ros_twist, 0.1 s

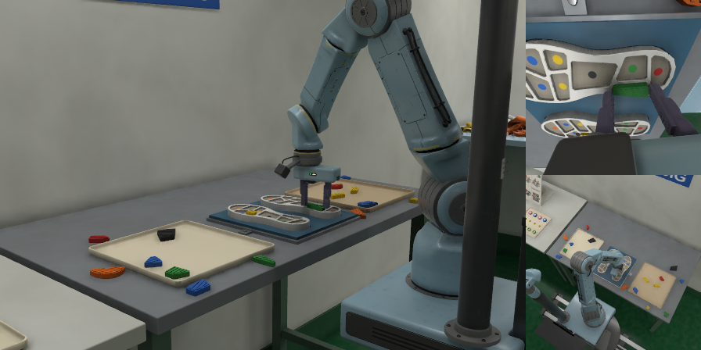R 408 15 47, -1 0 -100, -98 -20 1, 45. Base. Camera -365 1087 382, 63 -75 -20, -76 -65 0

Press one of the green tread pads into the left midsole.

twist: {linear: {x: 0.000, y: 0.001, z: -0.022}, angular: {x: 0.00, y: 0.00, z: 0.00}}
gripper: {position: 0.037}
cmd_vel: {linear: {x: 0.000, y: 0.000}, angular: {z: 0.00}}
